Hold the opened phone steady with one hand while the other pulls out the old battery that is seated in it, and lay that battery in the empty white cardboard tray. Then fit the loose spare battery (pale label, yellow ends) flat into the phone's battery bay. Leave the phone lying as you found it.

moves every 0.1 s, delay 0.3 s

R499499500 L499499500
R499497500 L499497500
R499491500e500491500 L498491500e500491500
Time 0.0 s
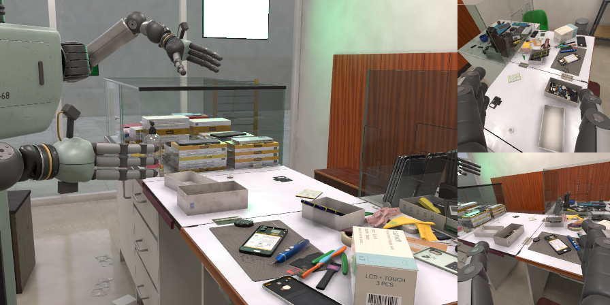C511 R452541458568506573573501432126t500425645i523574647m500574647r477574647e334564417 L478503616566550444429517431126t500576645i523426647m500426647r477426647e364502669

R499483499e500482500 L498482500e499483500
R498476499e500478500 L498475500e500477500
R498473500e502478499 L499473499e503477501
R499475500e501478499 L499475499e502478500
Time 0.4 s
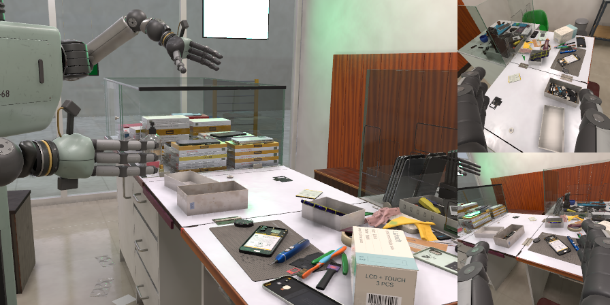C511 R452539458568506573573501432126t500425645i523574647m500574647r477574647e334563417 L478500616566550444429517431126t500576645i523426647m500426647r477426647e364501669

R499477500e501479499 L499477500e501479500
R499480500e500480500 L499480500e499480500
R499480500e500480500 L498480500e499480500
R499481500e499480501 L498481500e499481500
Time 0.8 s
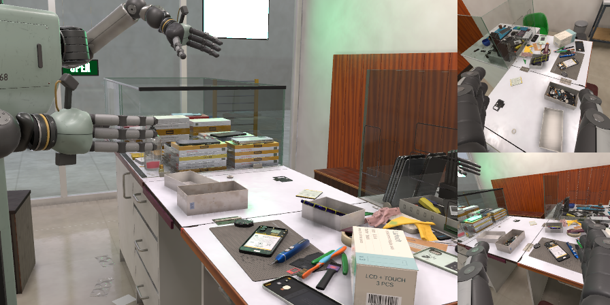C511 R452528458568506573573501432126t500425645i523574647m500574647r477574647e335553417 L478489615566550444429517431126t500576645i523426647m500426647r477426647e365491669

R498485500e498481502 L498485500e498482499
hold
hold
hold
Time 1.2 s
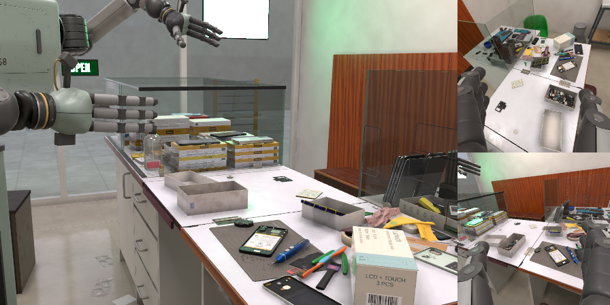C511 R452520458568506573573501432126t500425645i523574647m500574647r477574647e335544417 L478481616566550444429517431126t500576645i523426647m500426647r477426647e365482669

hold
hold
L508504492503502496500t500498500i500502500m500502500r500502500
L518510483505504492500t500495500i500505500m500505500r500505500
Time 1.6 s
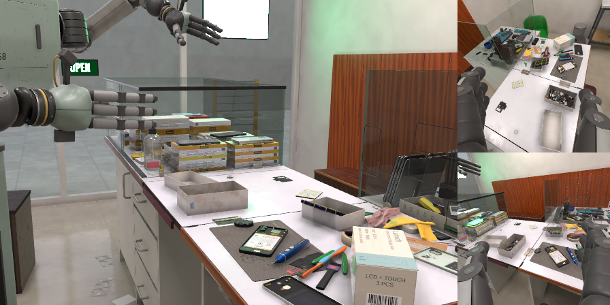C511 R452519458568506573573501432126t500425645i523574647m500574647r477574647e334542417 L478480616566550444429517431126t500576645i523426647m500426647r477426647e364480669

L527515475507506489500t500492500i500508500m500508500r500508500
L532518471509507487500t500490500i500510500m500510500r500510500
L534520469511508486500t500490500i500510500m500510500r500510500
L534520469511508485500t500491500i500511500m500511500r500511500
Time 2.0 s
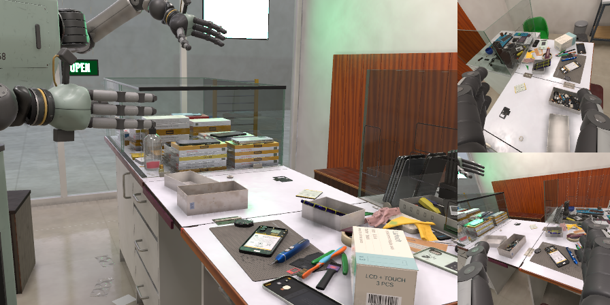C511 R452519458568506573573501432126t500425645i523574647m500574647r477574647e334542417 L484483611567548444428525435124t500572645i523430647m500430647r477430647e367480670

L534520469510508485500t500493500i500511500m500511500r500511500
L534521468510507485500t500494500i500511500m500511500r500511500
L532522467511506486500t500494500i500511500m500511500r500511500
L530524465512505486500t500493500i500511500m500511500r500511500
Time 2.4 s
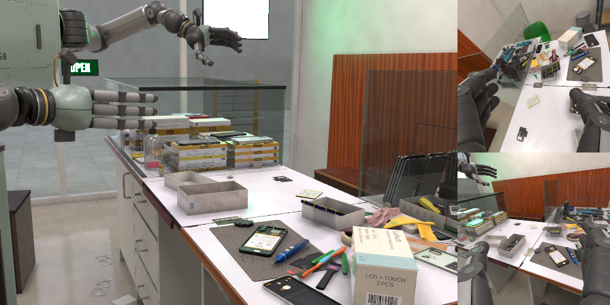C511 R452519458568506573573501432126t500425645i523574647m500574647r477574647e334542417 L499492597570542442429549450100t500561646i523443647m500443647r477443647e380479671

R499499499 L527525463513503485500t500492499i500504500m500504500r500504500
L523527462513501485500t500491499i500505500m500505500r500505500
L519528461513499486500t500490500i500504500m500504500r500504500
L516528460513497486500t500501500i500501500m500501500r500501500
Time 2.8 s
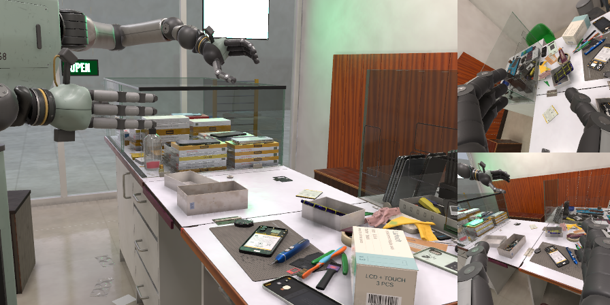C511 R452519458568506573573501432126t500425645i523574647m500574647r477574647e334542417 L513503583573537442437570466081t500554646i523456647m500456647r477456647e397477670

L512529459514496487500t500492500i500506500m500506500r500506500
L509530460514494488500t500500499i500501500m500501500r500501500
L504529461515492490500t500496500
L499527463515489493500t500498500i500501500m500501500r500501500e552512462
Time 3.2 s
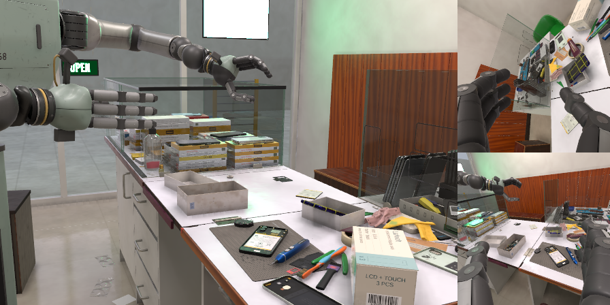C511 R452519458568506573573501432126t500425645i523574647m500574647r477574647e334542417 L522515566581531450454587481071t500548645i523459647m500459647r477459647e417478665

L496523463514487496500t500484498i500507499m500507499r500507499
L495519462513487498500t500499500i500499500m500499500r500499500
L494514463511488500500t500499500
L495507464509489501500t500504500i500496500m500496500r500496500
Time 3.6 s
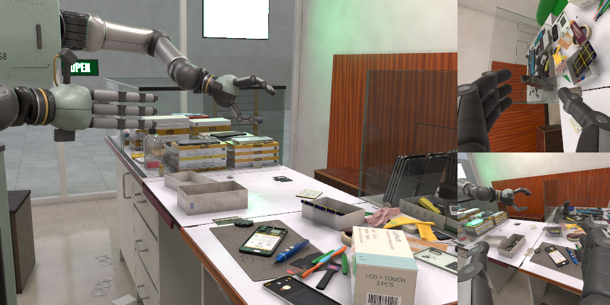C511 R452519458568506573573501432126t500425645i523574647m500574647r477574647e334542417 L524527550590530468467594496065t500544645i523461647m500461647r477461647e438483652

L496502466508490502500t500502500
L499500470507491505500
L502499475505492506500
L504498478504492507500
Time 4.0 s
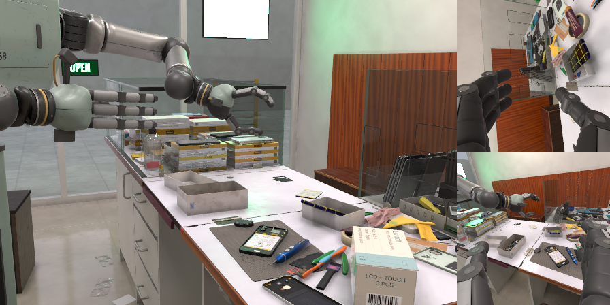C511 R452519458568506573573501432126t500425645i523574647m500574647r477574647e334542417 L523533534593533488467594505062t500541645i523460647m500460647r477460647e456491631

L508492473504492508500
L514489468504491512500
L517490467504492515500
L514498471503495517500
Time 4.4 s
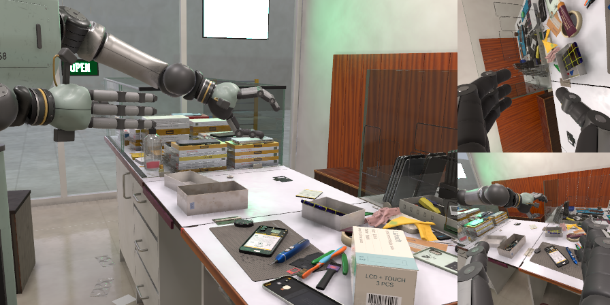C511 R452519458568506573573501432126t500425645i523574647m500574647r477574647e334541417 L524533523590543502457590508063t500541645i523460647m500460647r477460647e457514613

L508507477502498517500
L501517483501502518500
L497526488501505517500
L494532491500507517500
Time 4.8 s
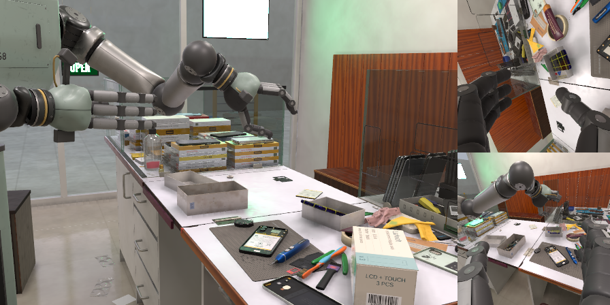C511 R452519457568506573573501432126t500425645i523574647m500574647r477574647e334542417 L531532510577563514436576507063t500541645i523460647m500460647r477460647e456526584

L493533492499507517500
L492535493499508517500
L492535493500508517500
L493535493500508517500
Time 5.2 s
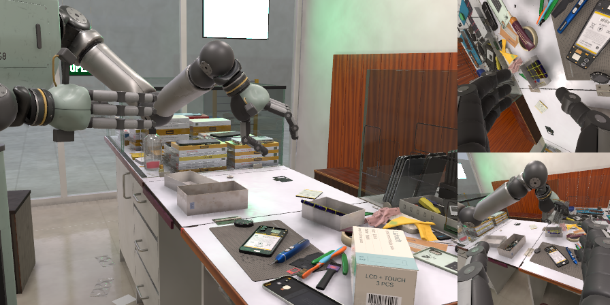C511 R452519457568506573573501432126t500425645i523574647m500574647r477574647e334542417 L529544504558581510419557514063t500541645i523460647m500460647r477460647e450532569

L493535492499508517500
L493534493499507517500
L493534493500507517500
L493535493500508517500
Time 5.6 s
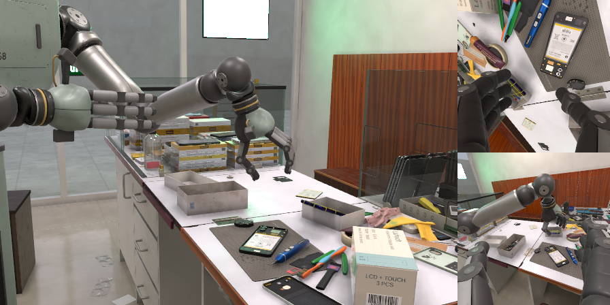C511 R452519457568506573573501432126t500425645i523574647m500574647r477574647e334542417 L526561500536593504409534524063t500541645i523460647m500460647r477460647e443535558

L494531493499507516500
L495525495499505513500
L495516497499504508500
R499499502 L497506500500502503500
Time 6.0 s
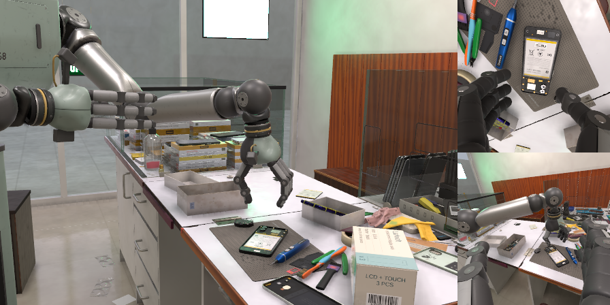C511 R452519457568506573573501432126t500425645i523574647m500574647r477574647e334542417 L522576497511599501407510535063t500541645i523460647m500460647r477460647e443530549

hold
hold
hold
hold
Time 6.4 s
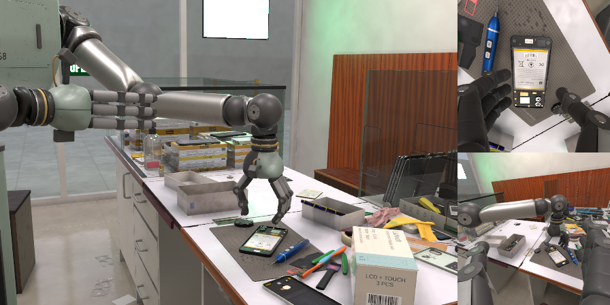C511 R452519457568506573573501432126t500425645i523574647m500574647r477574647e334542417 L521583495500600500408500539063t500541645i523460647m500460647r477460647e446524546

hold
L499498503
L498498503
hold
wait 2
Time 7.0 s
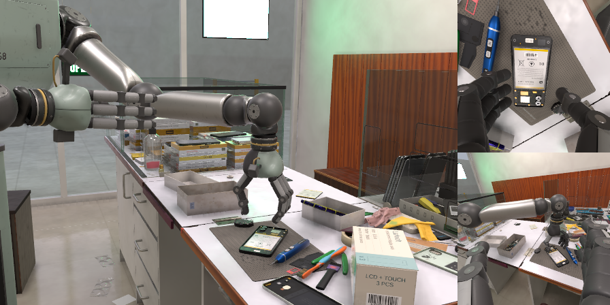C511 R452519457568506573573501432126t500425645i523574647m500574647r477574647e334542417 L521582495500600500408500539063t500541645i523460647m500460647r477460647e446524546

Rt500506503i500497501m500497501r500497501
Rt500529509i500484506m500484506r500484506
Rt500563509i500462510m500462510r500462510
Rt500589495i500450509m500450509r500450509
Rt500590478i500454504m500454504r500454504
hold
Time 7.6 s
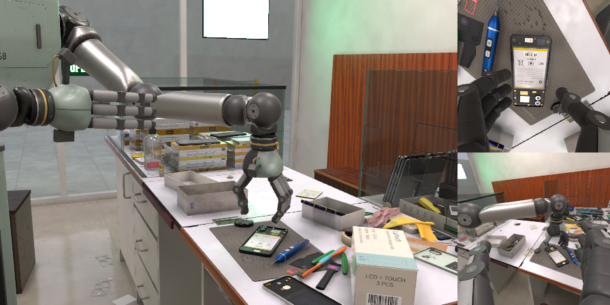C511 R452519457568506573573501432121t500431648i523570648m500570648r477570648e334542417 L521582495500600500408500539063t500541645i523460647m500460647r477460647e446525546

hold
Rt500516490i500493498m500491499r500493498
Rt500507494i500492492m500472489r500492492
Rt500494499i500493476m500476475r500493476
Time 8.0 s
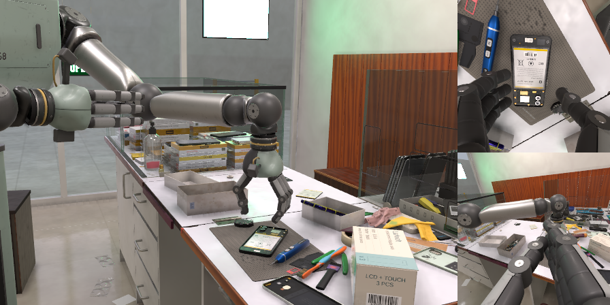C511 R452519457568506573573501432000t500516645i523519657m500527658r477519657e334542417 L521582495500600500408500539063t500541645i523460647m500460647r477460647e446525546

Rt500483500i500498460m500479458r500498460
Rt500481500i500505464m500487456r500505464
Ri500508479m500486465r500508479
Rt500491500m500494481
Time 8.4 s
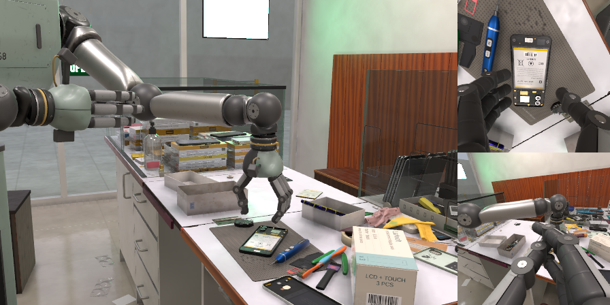C511 R452519457568506573573501432000t500518644i523504647m500526653r477504647e334542417 L521582495500600500408500539063t500541645i523460647m500460647r477460647e446525546

Rt500495501i500504497m500500495r500504497
Ri500502496m500500498r500502496
Rm500499498 L500504501
L503513502500499500500
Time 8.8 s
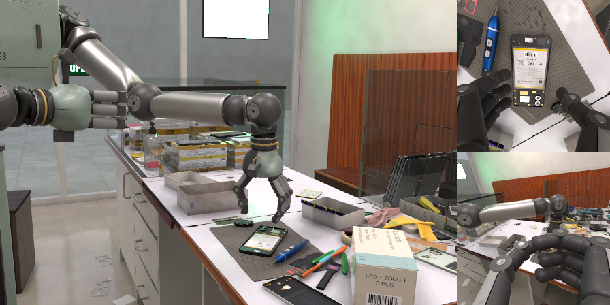C511 R452519457568506573573501432000t500501643i523509612m500513611r477509612e334542417 L521582495500600500408500539063t500541645i523460647m500460647r477460647e446525546

Rt500500501 L505522502
L507529502499499500500
L506528502499499500500
Rt500501500m500499499 L502520502
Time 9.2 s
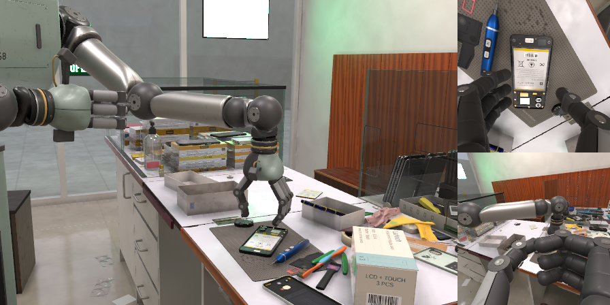C511 R452519457568506573573501432000t500499644i523510608m500513609r477510608e334542417 L521585495500600501408500538063t500541645i523460647m500460647r477460647e447523546

L499510502
hold
hold
hold
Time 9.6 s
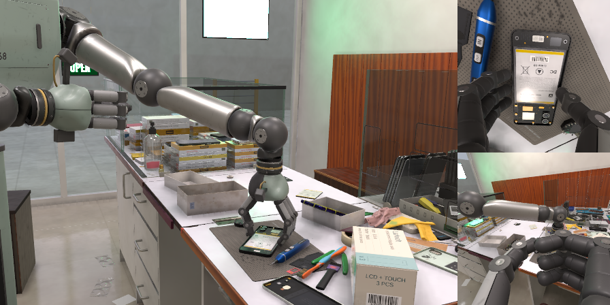C511 R452519457568506573573501432000t500499645i523511608m500512609r477511608e334542417 L524597495500600500407500537063t500541645i523460647m500460647r477460647e452514544

hold
Lt500497500i500503500m500503500r500503500
Lt500495500i500505500m500505500r500505500
Li500505500m500505500r500505500
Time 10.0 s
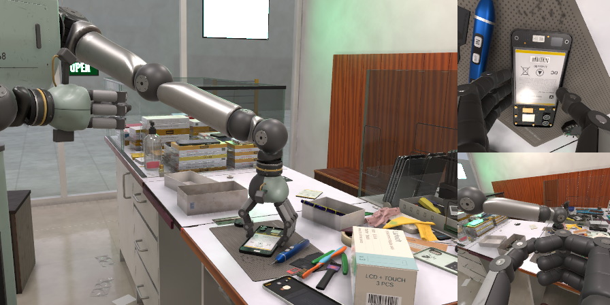C511 R452519458568506573573501432000t500500645i523511608m500512608r477511608e334542417 L524597495500600500407500537063t500541644i523460647m500460647r477460647e452512543

Lt500495501i500499500m500500501r500501500
Lt500494500i500503500m500503500r500503500
hold
Lt500494499m500504499
Lt500493499i500504499m500504499r500504499
Lt500492499
Li500504500m500504500
Lt500490499i500504500m500504500r500504500
hold
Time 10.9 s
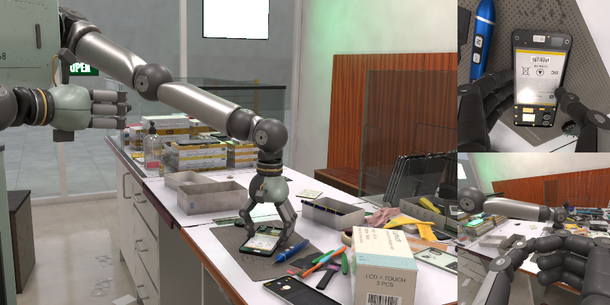C511 R452519458568506573573501432000t500500645i523511608m500512608r477511608e334542417 L524597495500600500407500537057t500539645i523463646m500464647r477464646e452512543

Lt500488499i500505500m500505500r500505500
hold
Lt500486498i500506499m500506499r500505499
hold
Lt500485497i500507499m500507499r500506499
Lt500484497
hold
Lt500482497i500506500m500506500r500505500
hold
Lt500480496m500506499r500506499
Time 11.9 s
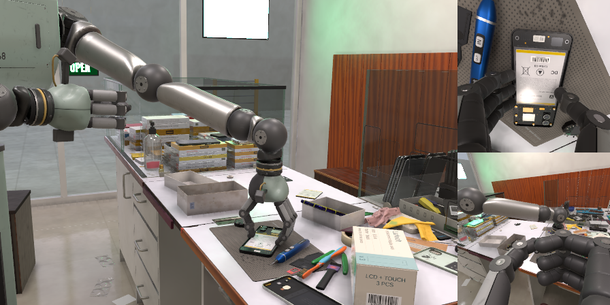C511 R452519458568506573573501432000t500500645i523511608m500512608r477511608e334542417 L525597495501600500407501537054t500539645i523467646m500467646r477467646e452512543

L496502503
L496500503t500478495i500507499m500507499r500507499
L497498503
L497497502t500477495i500508499m500508499r500508499
L497496502
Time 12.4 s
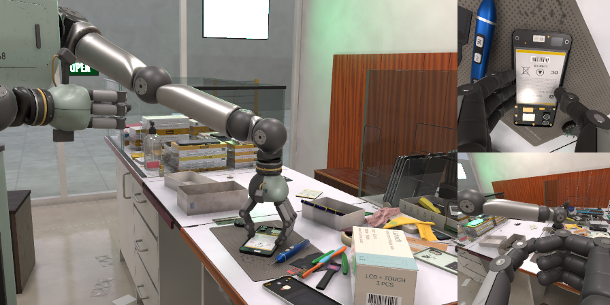C511 R452519458568506573573501432000t500500645i523511608m500512608r477511608e334542417 L524596495501600499407501537054t500539645i523467646m500467646r477467646e452513544

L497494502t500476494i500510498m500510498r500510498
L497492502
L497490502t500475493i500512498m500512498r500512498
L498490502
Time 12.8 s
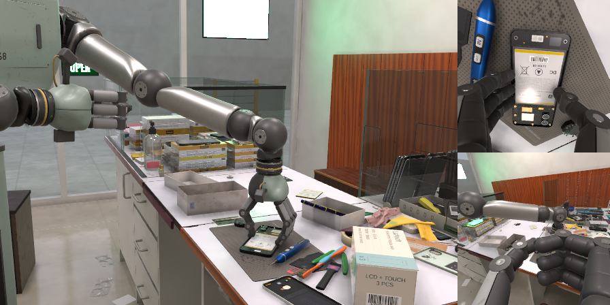C511 R452519457568506573573501432000t500500645i523511608m500512608r477511608e334542417 L524596495500600500407500537054t500537645i523465647m500466647r477466647e451515544

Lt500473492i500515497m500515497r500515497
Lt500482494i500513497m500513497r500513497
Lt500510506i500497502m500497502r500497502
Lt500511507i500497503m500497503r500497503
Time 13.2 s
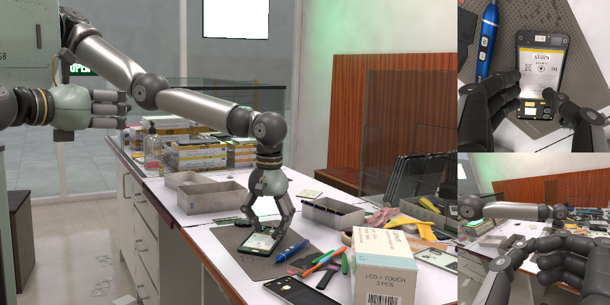C511 R452519458568506573573501432000t500500645i523511608m500512608r477511608e334542417 L524593495500600500407500537024t500518640i523475645m500475645r477476645e450518545

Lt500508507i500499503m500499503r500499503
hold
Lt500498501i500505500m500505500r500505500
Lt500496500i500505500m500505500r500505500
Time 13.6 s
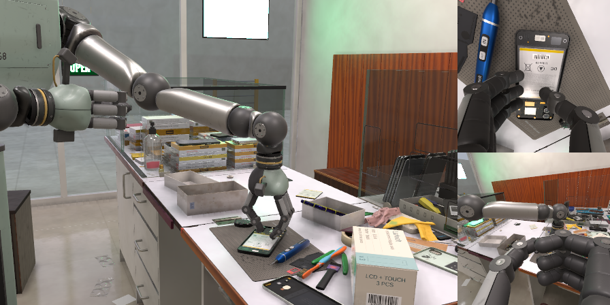C511 R452519457568506573573501432000t500500645i523511608m500512608r477511608e334542417 L524593495500600500407500537023t500518643i523477646m500478646r477478646e450518545

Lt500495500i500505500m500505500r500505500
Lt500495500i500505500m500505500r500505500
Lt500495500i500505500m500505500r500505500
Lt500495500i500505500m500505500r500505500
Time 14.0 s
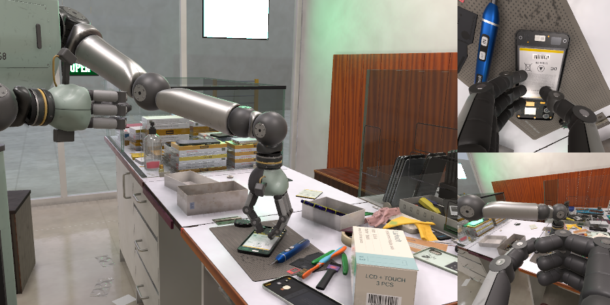C511 R452519458568506573573501432000t500500645i523511608m500512608r477511608e334542417 L524593495500600500407500537016t500517645i523483647m500483647r477483647e450518545

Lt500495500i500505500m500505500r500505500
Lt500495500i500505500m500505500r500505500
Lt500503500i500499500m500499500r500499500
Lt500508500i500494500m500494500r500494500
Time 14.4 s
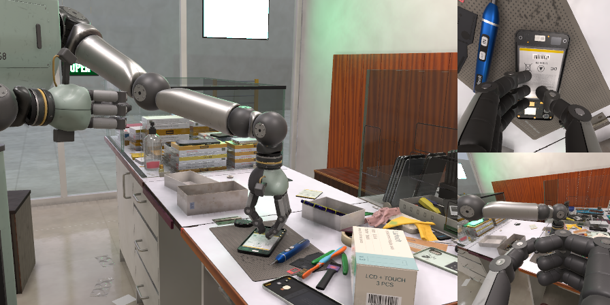C511 R452519458568506573573501432000t500500645i523511608m500512608r477511608e334542417 L524593495500600500407500537005t500511645i523488647m500489647r477489647e450518545

Lt500512500i500490500m500490500r500490500
Lt500513500i500488500m500488500r500488500
Lt500513500i500488500m500488500r500488500
Lt500513500i500488500m500488500r500488500
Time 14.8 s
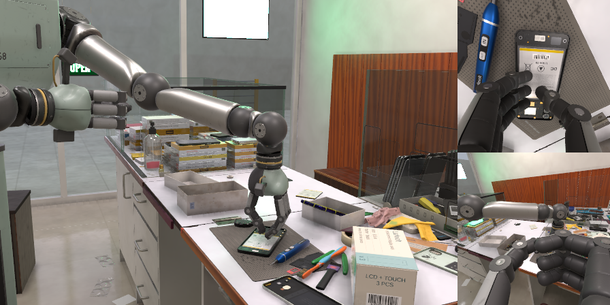C511 R452519458568506573573501432000t500500645i523511608m500512608r477511608e334542417 L524593495500600500407500537008t500513645i523488647m500488647r477488647e450518545

Lt500512500i500488500m500488500r500488500
Lt500512500i500488500m500488500r500488500
Lt500512500i500488500m500488500r500488500
Lt500509500
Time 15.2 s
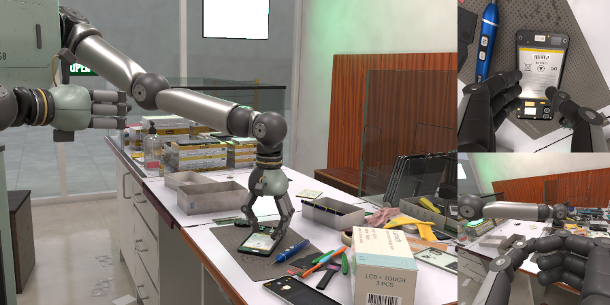C511 R452519458568506573573501432000t500500645i523511608m500512608r477511608e334542417 L524593495500600500407500537036t500528645i523474647m500474647r477474647e450518545

hold
hold
hold
hold
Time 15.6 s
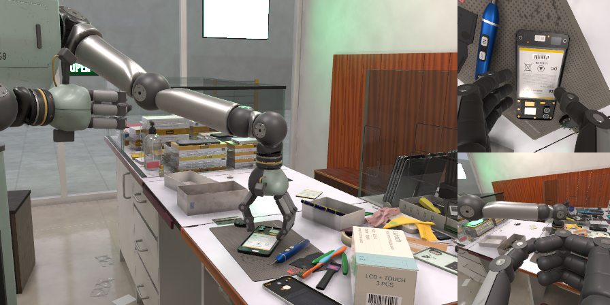C511 R452519458568506573573501432000t500500645i523511608m500512608r477511608e334542417 L524593495500600500407500537060t500539645i523461647m500461647r477461647e450518545

hold
hold
L498498502
L497498502
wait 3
L497504502
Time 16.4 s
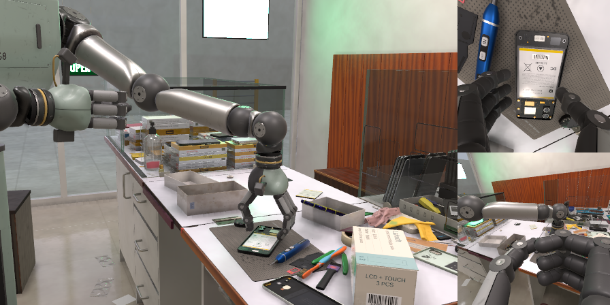C511 R452519457568506573573501432000t500500645i523511608m500512608r477511608e334542417 L524593495500600500407500537063t500541645i523460647m500460647r477460647e450518545

L496509503
L496510503
L498508503
hold
hold
